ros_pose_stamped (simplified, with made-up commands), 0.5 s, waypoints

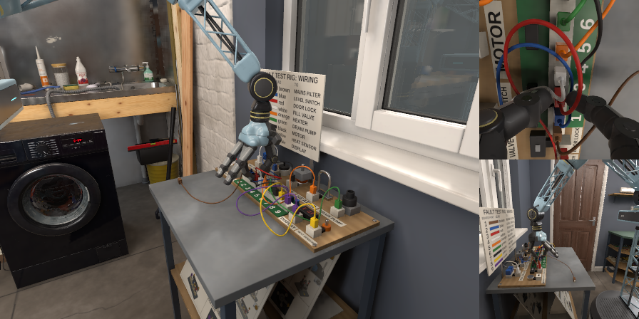R 774 50 61, -6 1 -100, -100 -4 6, 16, tips 0 -21 175, 30 118 162, 0 18 177, -30 118 163. Base. Camera 354 -707 447, 40 84 -36, 90 -44 -2
pose: {position: {x: 0.7738, y: 0.0501, z: 0.0607}, orientation: {x: 0.719, y: -0.694, z: -0.025, w: 0.020}}
gripper: {position: 0.0159}
thumb: {thumb_x: 0.0000, thumb_y: -0.0209, thumb_z: 0.1753}
index: {index_x: 0.0303, index_y: 0.1185, index_z: 0.1624}
middle: {middle_x: 0.0000, middle_y: 0.0183, middle_z: 0.1772}
ring: {ring_x: -0.0303, ring_y: 0.1181, ring_z: 0.1627}
base: {forward: 0.0000, left: 0.0000, turn_left: 0.000}

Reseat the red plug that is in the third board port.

pose: {position: {x: 0.7730, y: 0.0500, z: 0.0756}, orientation: {x: 0.719, y: -0.694, z: -0.024, w: 0.020}}
gripper: {position: 0.0249}
thumb: {thumb_x: 0.0000, thumb_y: -0.0233, thumb_z: 0.1756}
index: {index_x: 0.0303, index_y: 0.1246, index_z: 0.1570}
middle: {middle_x: 0.0000, middle_y: 0.0242, middle_z: 0.1784}
ring: {ring_x: -0.0303, ring_y: 0.1243, ring_z: 0.1571}
base: {forward: 0.0002, left: 0.0000, turn_left: 0.001}
